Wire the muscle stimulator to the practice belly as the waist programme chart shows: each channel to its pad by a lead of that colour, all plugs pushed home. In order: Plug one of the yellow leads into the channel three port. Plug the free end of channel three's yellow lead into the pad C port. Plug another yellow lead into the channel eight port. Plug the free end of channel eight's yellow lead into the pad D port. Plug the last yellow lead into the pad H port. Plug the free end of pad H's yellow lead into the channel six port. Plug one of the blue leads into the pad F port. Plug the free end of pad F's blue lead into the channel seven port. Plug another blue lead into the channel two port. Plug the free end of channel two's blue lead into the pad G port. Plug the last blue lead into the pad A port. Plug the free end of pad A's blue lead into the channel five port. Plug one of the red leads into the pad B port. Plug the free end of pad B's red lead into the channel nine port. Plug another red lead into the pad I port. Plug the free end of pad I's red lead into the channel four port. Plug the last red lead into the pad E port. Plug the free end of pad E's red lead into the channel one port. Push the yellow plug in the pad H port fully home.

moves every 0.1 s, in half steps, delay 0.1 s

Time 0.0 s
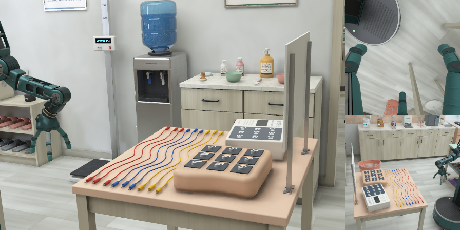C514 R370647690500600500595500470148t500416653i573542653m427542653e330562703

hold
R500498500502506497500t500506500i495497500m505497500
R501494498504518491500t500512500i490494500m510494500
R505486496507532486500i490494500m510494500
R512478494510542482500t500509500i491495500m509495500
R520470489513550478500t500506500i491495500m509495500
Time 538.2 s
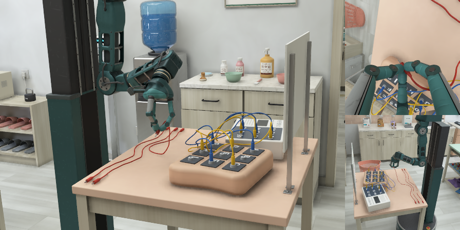C514 R488601610500594467554528580003t500494647i510506650m489506650e441574667

R585464547505488475500
R589466540506482480500
R593468535507478486500
R595472527510478492500
R600476518511476495500
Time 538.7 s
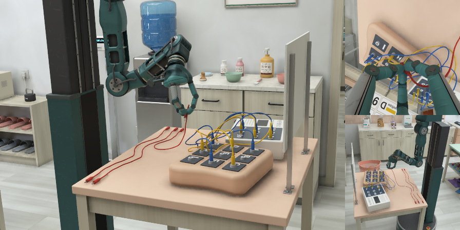C514 R512592621521594474545515588003t500494647i510506650m489506650e455574662

R601478505515480493500
R599482491520486489500
R594486470526498479500
R586488453532510468500
R576492433540522467500
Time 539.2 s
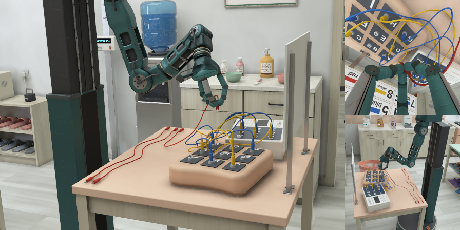C514 R538587620533594494535494593003t500494647i510506650m489506650e475570654

R560498417547530471500
R540504404553536483500
R520510394557536496500
R504522393555530504500
R491538401547524506500
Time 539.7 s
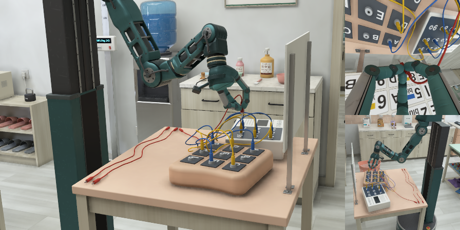C514 R551588597550584523555450567003t500494647i510506650m489506650e487558630

R484556418532516500500
R482570439519510494500
R487568466509504494500
R493560485502502497500
R498554496t500502500i488493493m512493493
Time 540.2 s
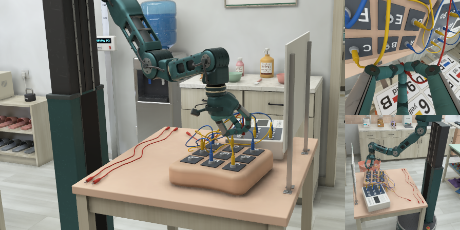C514 R548603581554576537559435548003t500494647i510506650m489506650e486552619

R500548500
R500528500
R500510500i487493493
Rt500502499m513493493
hold
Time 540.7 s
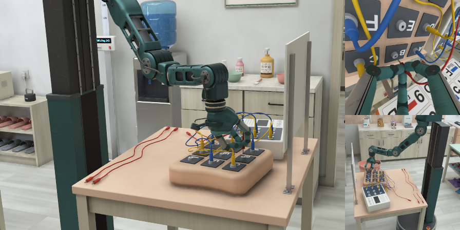C514 R548611580554576536559435548002t500495647i510506650m490506650e485553619

hold
hold
Ri487492492
hold
hold
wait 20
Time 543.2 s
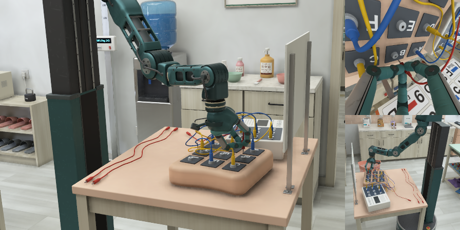C514 R548611581554576536559435548002t500496647i510506650m490506650e485553619

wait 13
R500506500504502498500
R498510499505504496500
R499512497
R500510500
R500508500
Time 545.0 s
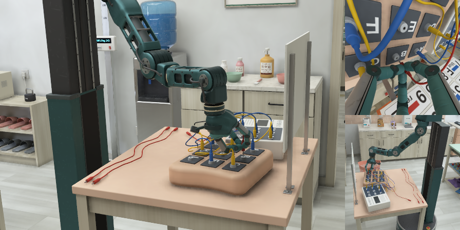C514 R548613580556574537559433545002t500496647i510506650m490506650e485553619

R500510500
R500508500
R500506500
hold
hold
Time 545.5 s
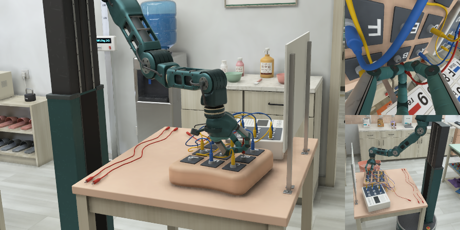C514 R548614580556574537559433545002t500496647i510506650m490506650e485552619

hold
hold
R502504501
R502506501t500503499i485491491m515491491
R502510501
R503512502t500504498i484491490
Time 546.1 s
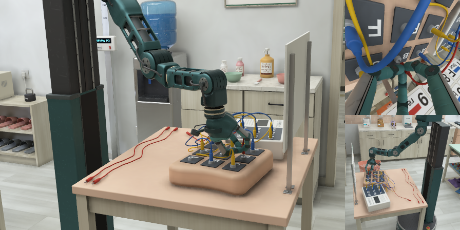C514 R548615580556574537559433545002t500496647i510506650m490506650e485552618

Rm516491490
Rm515491491
R500506500502500501500
hold
hold
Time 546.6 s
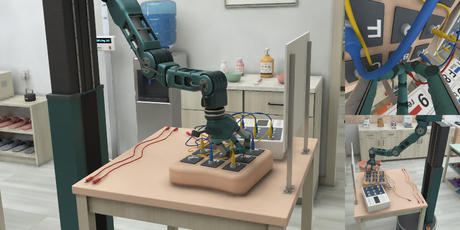C514 R548615581556574537559433545000t500496647i510506650m491505650e486552618

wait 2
Rt500501500i488493493m511494493
Rt500493503i497499498m502499498
Rt500487505i505503502m495503502
Rt500486505i506504502m494504502
Rt500488504i507504503m493504503
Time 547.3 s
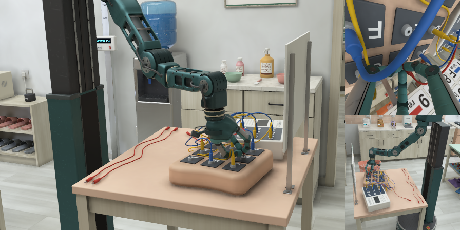C514 R548616581556574537559433545015t500484652i514508652m486508652e486552618

Rt500491502
R505490503500502500500t500491501i504502500m496502500
R510482507501504503500
R515478510502504504500
R516478509502504504500t500504499i498499500m502499500
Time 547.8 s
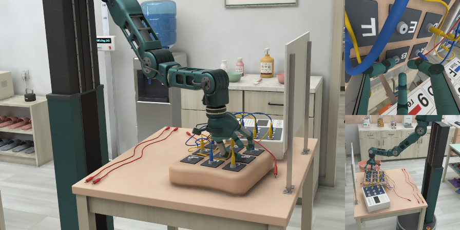C514 R550613582555575536561434543028t500474653i518510652m482510652e487552619

R511484505t500507499i496498500m503498500
Rt500507499
Rt500506500i496498500m504498500
R499500502t500505500i496498500m504498500
Rt500505500i496498500m504498500
